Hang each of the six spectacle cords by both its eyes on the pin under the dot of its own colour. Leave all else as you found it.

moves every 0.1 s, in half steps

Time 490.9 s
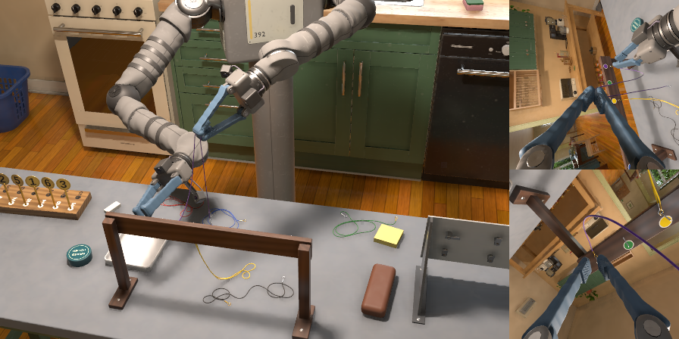C537 R420737531460504408578450464013e391731654 L457696548427541446538591517000e559668647

R511472584494496450500
R522482583492496425500e464512546
R534494581491498401500e477524545
R542502578491502386500e489534543
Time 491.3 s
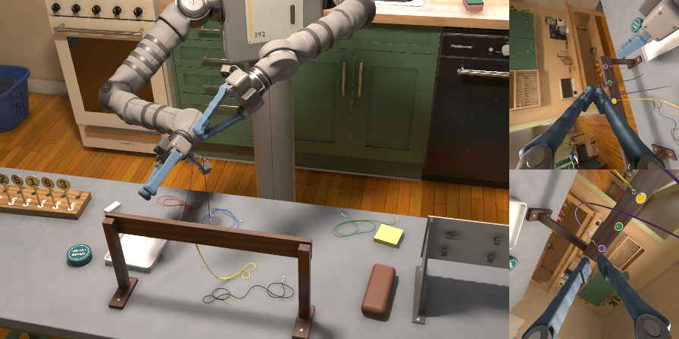C537 R423733546465514407556424468013e384732662 L457696548427541446538591517000e559668647

R547506575494508377500
R551510571497514376500
R556516560501520375500
R564524544505526377500
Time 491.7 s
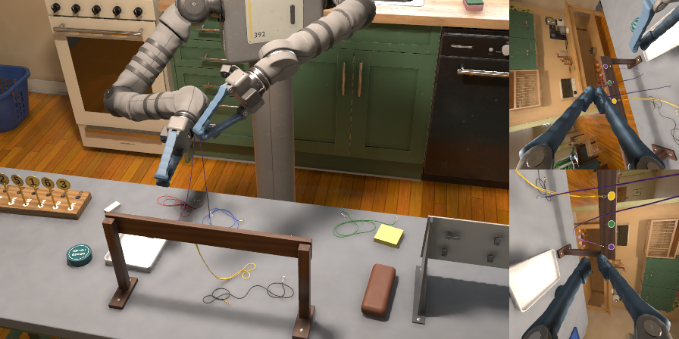C537 R431734557476532408493405469013e386741668 L457696548427541446538591517000e559668647

R574532526510532376500e609588497
R582538512514538381500
R585542503518544382500
R587544499522548388532
